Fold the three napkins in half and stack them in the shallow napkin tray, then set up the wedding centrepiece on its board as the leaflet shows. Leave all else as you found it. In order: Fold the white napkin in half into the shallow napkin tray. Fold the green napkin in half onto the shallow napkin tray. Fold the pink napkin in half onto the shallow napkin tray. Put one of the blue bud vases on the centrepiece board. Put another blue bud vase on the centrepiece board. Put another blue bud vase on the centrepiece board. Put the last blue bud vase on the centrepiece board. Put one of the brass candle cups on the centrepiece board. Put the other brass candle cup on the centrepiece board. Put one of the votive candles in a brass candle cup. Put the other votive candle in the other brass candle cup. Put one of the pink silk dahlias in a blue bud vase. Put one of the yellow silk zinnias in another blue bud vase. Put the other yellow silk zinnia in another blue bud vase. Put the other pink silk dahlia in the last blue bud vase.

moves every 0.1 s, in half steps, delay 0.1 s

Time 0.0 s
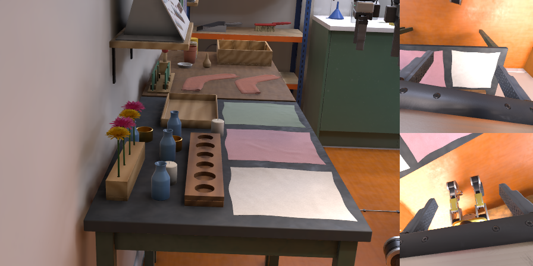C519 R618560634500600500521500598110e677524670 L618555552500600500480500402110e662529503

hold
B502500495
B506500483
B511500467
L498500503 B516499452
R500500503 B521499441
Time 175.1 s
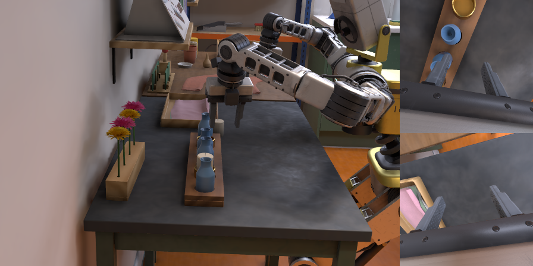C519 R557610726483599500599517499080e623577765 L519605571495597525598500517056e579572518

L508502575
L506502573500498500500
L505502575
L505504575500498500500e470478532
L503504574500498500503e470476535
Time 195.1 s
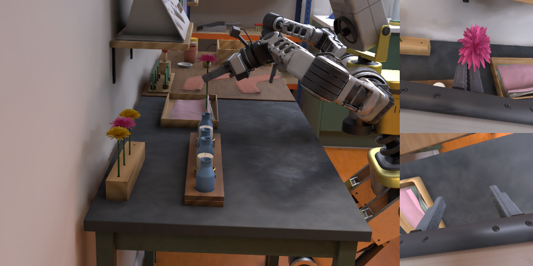C519 R557611726483599500599517499080e623577765 L504584610416550520523500597002e570562529

L500502516
hold
hold
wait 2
L500504500
L500510500
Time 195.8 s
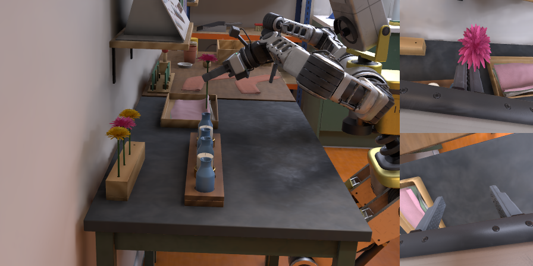C519 R557610726483599500598517499080e623577765 L504584613416550521525500597002e568561531

L500514500
L500516500
L500518500
L500520500
L500520500
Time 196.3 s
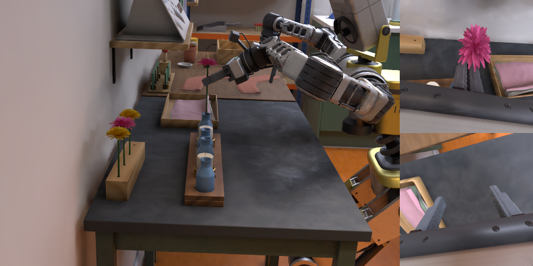C519 R557610726483599500598517499080e623577765 L504587613416550521524500597002e567562531

L500522500
L500522500e498504499
L500524500e498502499
L500524500
L500526500
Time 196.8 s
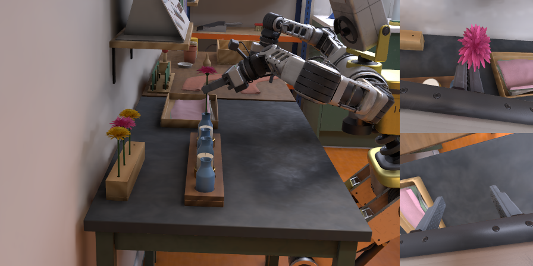C519 R557610726483598500598517499080e623577765 L504593613416550521525500597002e566564531

L500528500
L500530500
L500530500
L500528500
L500524500
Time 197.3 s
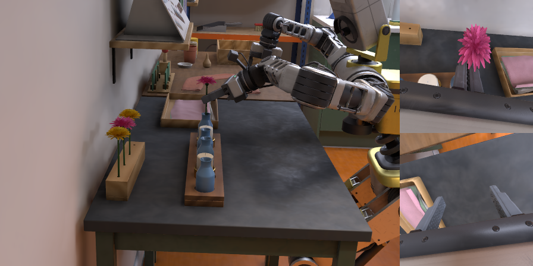C519 R557611726483599500599517499080e623577765 L504601613416550521525500597002e565568531

L500522500
L500516500
L500512500
hold
hold
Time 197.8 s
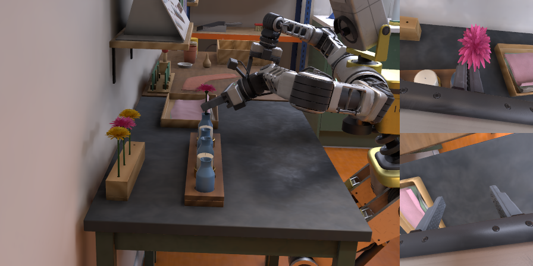C519 R557610726483599500598517499080e623577765 L504606613416550521524500597002e564570531

hold
L500500500500500500524
hold
hold
hold
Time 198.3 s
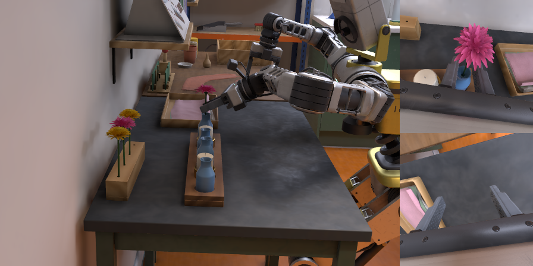C519 R557610726483599500598517499080e623577765 L504606613416550521524500597026e564570531

hold
hold
L508494499
L518488496
L526484493e515486491
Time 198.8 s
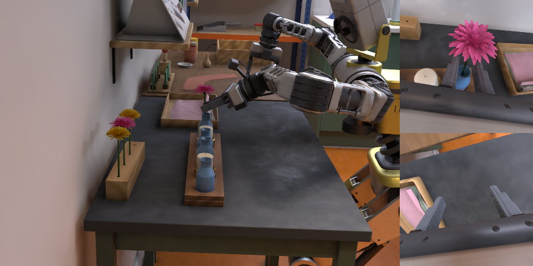C519 R557611726483599500599517499080e623577765 L505606613416550521525500597026e564570531

L531482489
L536478490
L534478489
L524486476
L512490459498498499503
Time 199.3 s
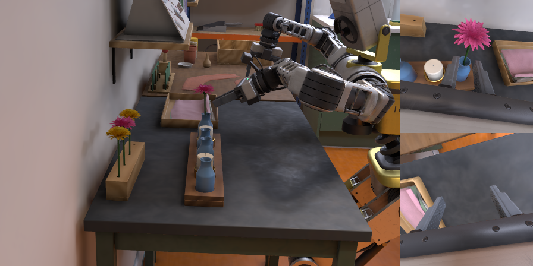C519 R557611726483599500599517499080e623577765 L514600610416550521525500597026e568568527

L501496440498496496500
L493496431500494497500
L486496430500492497500
L479498436500492497500
L473498441498492499500
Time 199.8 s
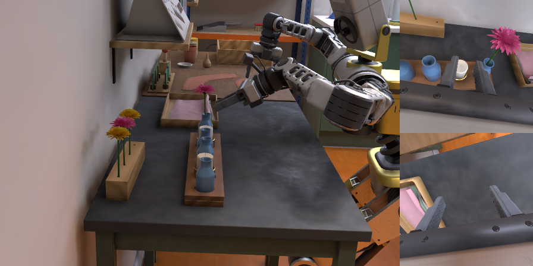C519 R557610726483598500598517499080e623577765 L513599593416552517520500598029e581574517

L468498440498492499500
L466498443500490500500e525510487
L465500447501490498500
L461498452500492500500
L460500454499492502500
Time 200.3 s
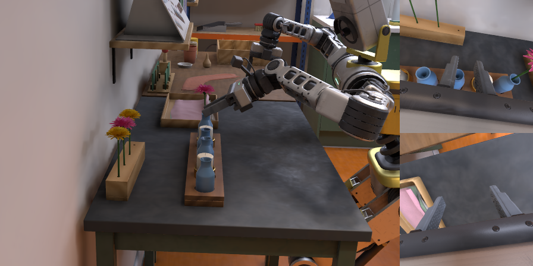C519 R557611726483599500599517499080e623577765 L504599578416553510512500599029e589578512

L455502457500492503500
L450502461500492503500
L443504466500494503500
L441504469500494503500
L441504472500494503500
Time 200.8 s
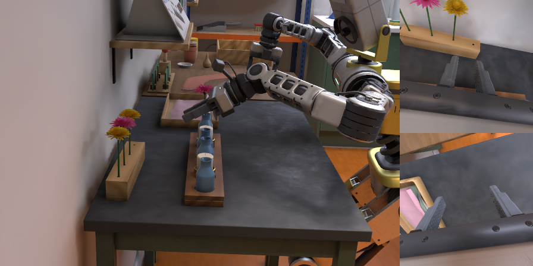C519 R557610726483598500598517499080e623577765 L491599567414551505506500600029e588579513

L443504476
L445508480499496502500e472486516
L444510484
L441514487
L445518490500498500500
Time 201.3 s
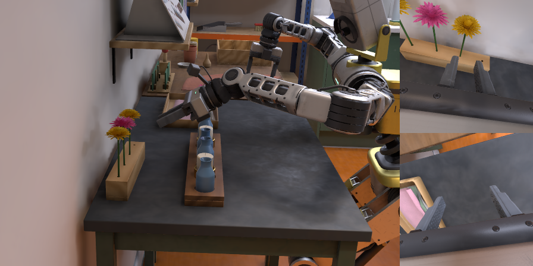C519 R557610726483598500598517499080e623577765 L475601562413550502502500600029e581577516

L455516493
L468510495
L484504498
L496502499
hold
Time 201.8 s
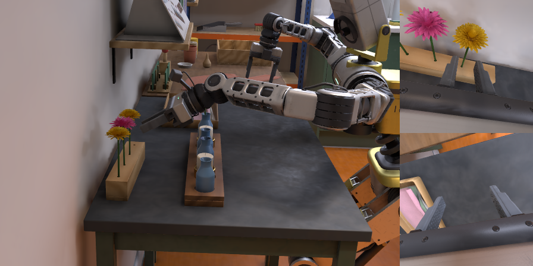C519 R557611726483599500598517499080e623577765 L466605560414550501501500600029e574576520

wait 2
L497502500
L492506501500498500497
L483510502
L477512500
L473514499
L472516501502500501496e483494515
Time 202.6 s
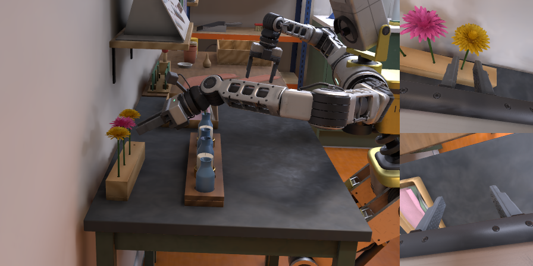C519 R557610726483598500598517499080e623577765 L463606560413550500500500600026e572577522

L473516502e483496515
L476512502
L482512501
L488508499
L496504499
